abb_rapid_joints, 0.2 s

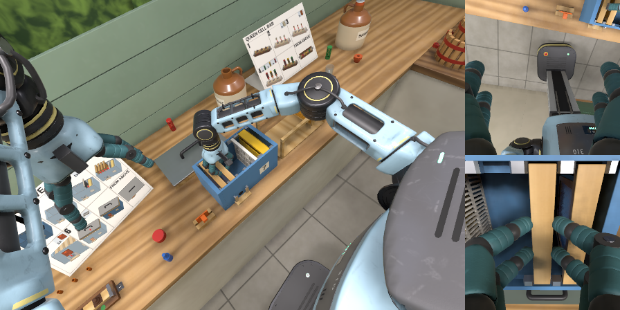R joints 101 17 -113 65 108 -76 -37, 572 -103 992, 0 0 -100, 15 99 0, 18, tips 19 -17 131, 19 17 131, -19 17 131, -19 -17 131. L joints 145 15 -120 51 -42 115 -58, 478 162 1378, 0 0 -100, 0 -100 0, 112, tips 19 66 131, 19 -66 131, -19 -66 131, -19 66 131. Torso joints 750. Base. Camera 178 133 1673, 46 -36 -81, -75 -64 -15
T_ROB_R: MoveAbsJ [100.6,16.9,-113.3,65.4,108.0,-76.4,-37.0], vmax, fine, tool0;
T_ROB_R: g_MoveTo 17.7;
T_ROB_R: Set_thumb [18.6,-16.9,130.8];
T_ROB_R: Set_index [18.6,17.0,131.2];
T_ROB_R: Set_middle [-18.6,16.6,131.1];
T_ROB_R: Set_ring [-18.6,-17.5,130.7];
T_ROB_L: MoveAbsJ [145.0,15.4,-119.9,50.5,-42.2,115.2,-58.2], vmax, fine, tool0;
T_ROB_L: g_MoveTo 111.7;
T_ROB_L: Set_thumb [18.6,66.1,131.0];
T_ROB_L: Set_index [18.6,-66.1,131.0];
T_ROB_L: Set_middle [-18.6,-66.1,131.0];
T_ROB_L: Set_ring [-18.6,66.1,131.0];
Set_torso [750.5];
Set_base [0.0,0.0,0.0];

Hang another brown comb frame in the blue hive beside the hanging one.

T_ROB_R: MoveAbsJ [101.1,17.4,-113.1,65.9,108.1,-76.8,-37.0], vmax, fine, tool0;
T_ROB_R: g_MoveTo 22.7;
T_ROB_R: Set_thumb [18.6,-20.9,130.8];
T_ROB_R: Set_index [18.6,20.0,131.2];
T_ROB_R: Set_middle [-18.6,19.6,131.2];
T_ROB_R: Set_ring [-18.6,-21.5,130.7];
Set_base [0.0,0.1,0.0];
